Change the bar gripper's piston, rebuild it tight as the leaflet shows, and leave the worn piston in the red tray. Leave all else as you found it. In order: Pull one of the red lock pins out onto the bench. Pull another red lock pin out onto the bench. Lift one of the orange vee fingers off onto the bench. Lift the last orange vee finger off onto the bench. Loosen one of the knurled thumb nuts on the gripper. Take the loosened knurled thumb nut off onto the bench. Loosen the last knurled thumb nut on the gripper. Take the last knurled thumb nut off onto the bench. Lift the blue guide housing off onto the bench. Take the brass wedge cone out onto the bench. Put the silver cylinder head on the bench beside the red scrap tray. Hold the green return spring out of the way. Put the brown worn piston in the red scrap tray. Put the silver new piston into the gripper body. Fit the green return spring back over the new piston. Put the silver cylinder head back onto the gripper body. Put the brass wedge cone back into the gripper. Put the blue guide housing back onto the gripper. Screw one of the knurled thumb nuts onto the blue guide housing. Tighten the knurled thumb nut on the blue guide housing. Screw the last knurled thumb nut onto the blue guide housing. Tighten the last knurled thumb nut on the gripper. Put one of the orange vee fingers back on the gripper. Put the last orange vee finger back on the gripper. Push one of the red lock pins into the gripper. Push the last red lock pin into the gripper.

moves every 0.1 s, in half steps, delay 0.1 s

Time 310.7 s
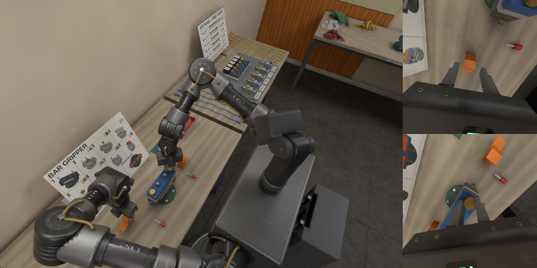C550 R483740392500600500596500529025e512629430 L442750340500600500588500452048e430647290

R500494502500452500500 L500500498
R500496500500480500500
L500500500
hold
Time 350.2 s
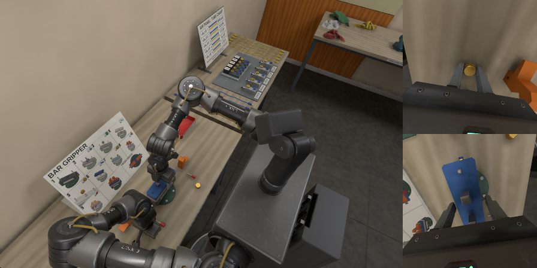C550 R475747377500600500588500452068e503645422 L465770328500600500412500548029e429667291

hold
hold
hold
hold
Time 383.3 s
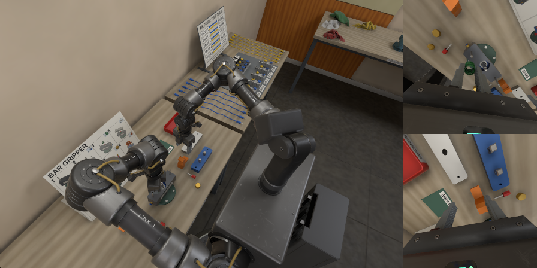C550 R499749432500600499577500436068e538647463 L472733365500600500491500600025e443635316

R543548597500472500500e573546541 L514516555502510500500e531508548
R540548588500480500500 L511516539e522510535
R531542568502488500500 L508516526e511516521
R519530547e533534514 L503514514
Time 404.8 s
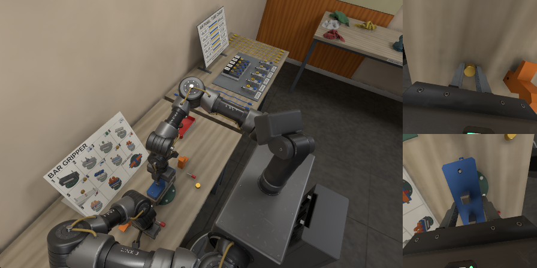C550 R475746378500600500588500452052e503648424 L465771328500600500412500547026e429669290

R502504502 L502498502500500500494
hold
hold
L500500500
hold
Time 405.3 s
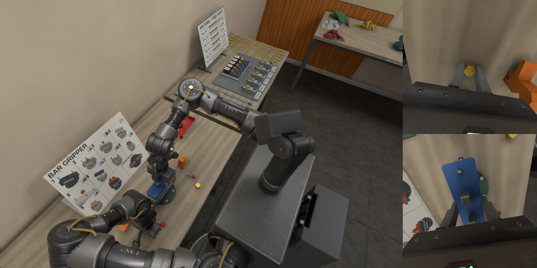C550 R475747378500600500588500452052e503650424 L465771328500600500412500547025e429669290

R502496500
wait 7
R502500500500500500516
hold
hold
hold
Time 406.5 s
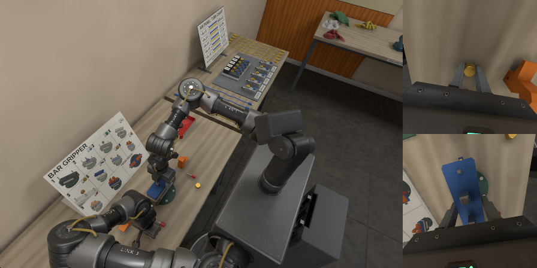C550 R475747377500600500588499452062e503649424 L465771328500600500412500547025e429669290

R500496500
R500476500
R502452502 L500494500
R516434505500494500500 L500476500
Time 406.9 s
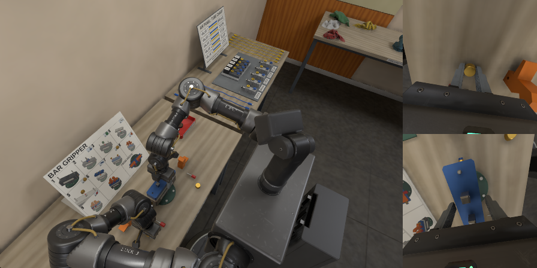C550 R475745378500600500588500452068e503648424 L465771328500600500412500547025e429669290

R537430510500486500491 L502454504500494500500
R575450517500470500500 L503426516498474500500
R606476525500454500482 L502404534498452500500
R620512530500446500500 L504400558500436500500e515414539
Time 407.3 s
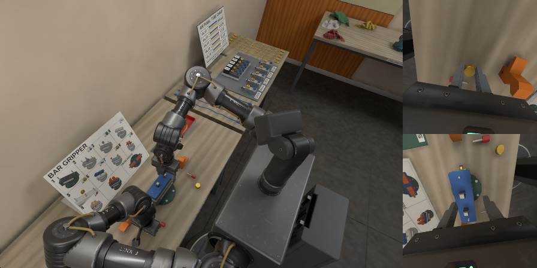C550 R484732379500600500593500463059e508638430 L465762329500600500408500540025e429662291

R618544530500446498490 L505408578500426500500
R606572525500446498500 L506422592498422500500
R590588520500448498500 L505436598500426500500
R567602516500454498500e495598512 L504456596500440500500
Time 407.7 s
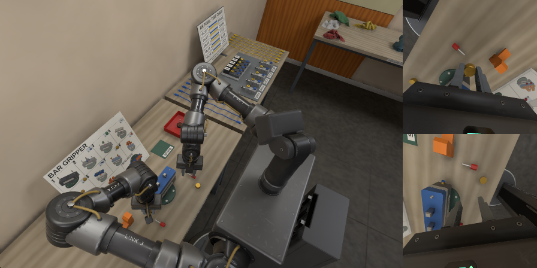C550 R508740385499600500600501502037e513643439 L466742344500600500401500489025e433646301

R545600509500464500500 L503474582500460500500
R524580504500480500500 L504496556502480500500
R512554503 L502510528
R502530500 L499514508
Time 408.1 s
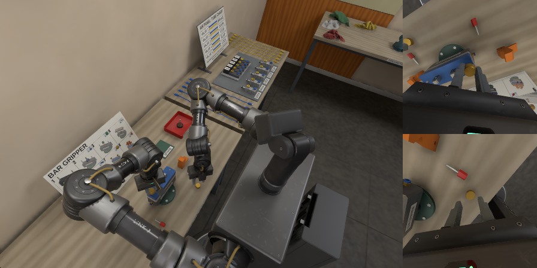C550 R518759388500600500596500528037e513664442 L467735361500600499409500459025e439643313

R500516498 L498510500
R500506498 L500506498
hold
hold
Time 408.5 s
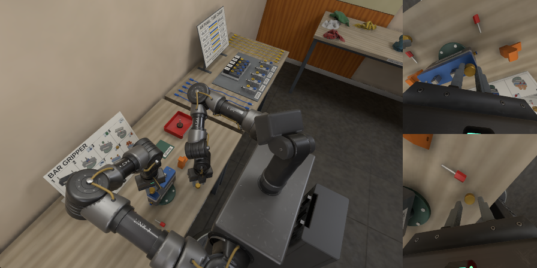C550 R519765388500600500596500528037e514668442 L467738363500600500409500458025e439645314

hold
hold
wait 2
R498500498 L500498498
hold
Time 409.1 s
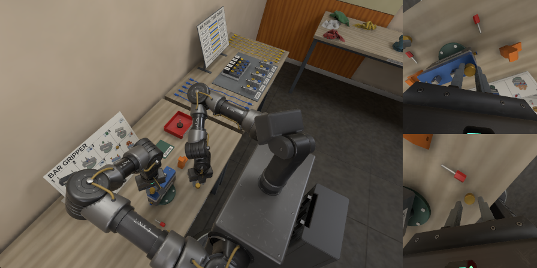C550 R519765388500600500596500528037e514668442 L467738363500600500409500458025e439645314

hold
hold
hold
L502504500
L502508500
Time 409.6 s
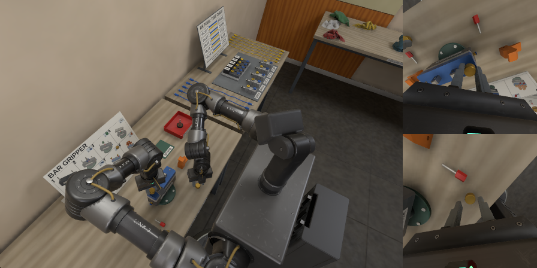C550 R519765388500600500596500528037e514668442 L467738362500600500409500458025e439645314

L502510498
L500510498
L500506500
hold
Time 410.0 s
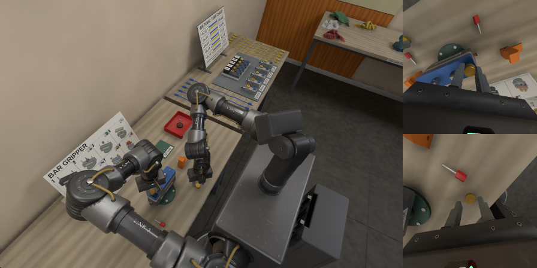C550 R519765388500600500596500528037e514668442 L467740362500600500409500458025e439646314

hold
L500500500500550500500e506488506
L500500500500600500500
L500500500500618500500
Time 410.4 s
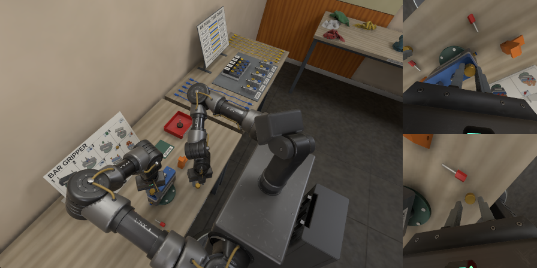C550 R519765388500600500596500528037e514668442 L467740362500600500404500471025e439646315

L502500500500620500500e509482507
L502500500500622500500
L502500500500622500500e508478505
L504500500500622500500
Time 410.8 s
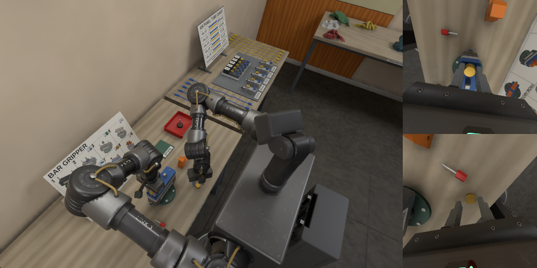C550 R519765388500600500596500528037e514668442 L467740362500600500417500556025e440642315

R502498500 L504500500500620500500
L504500500500622500500e511482509
L504500498500622500500
L504500498500622500500e513478509
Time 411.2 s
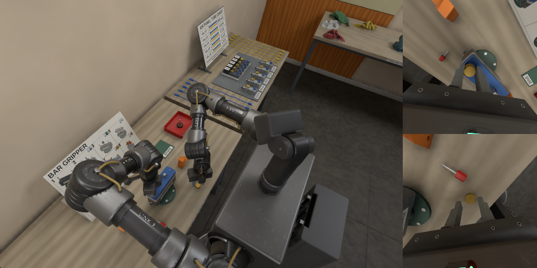C550 R519765388500600500596500528037e514668442 L467740363500600500503500600025e442638317

L504500498500620500500
L504500496500622500500
L504500496500622500500e513480507
L504500496498622500500
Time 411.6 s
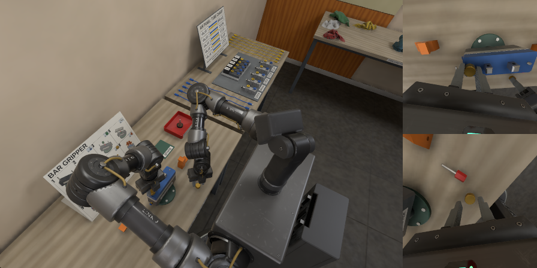C550 R519765388500600500596500528037e514668442 L467740363500600501580500560025e445633318

L504500496498620500500
L502500494498620500500e515480511
L502502494500622500500
L502500494500622500500e502496500
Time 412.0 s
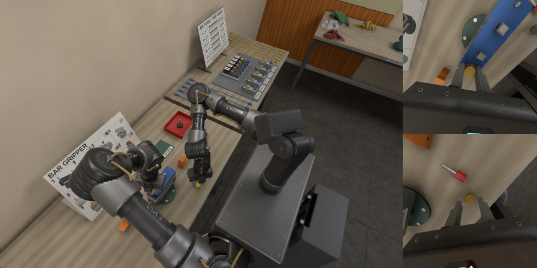C550 R519764388500600500596500528037e514668442 L467740363500600500597500474025e448629320

L500500494498620500500
L500500496498620500500e498504500
L500500496500620502500
L500500496500622502500
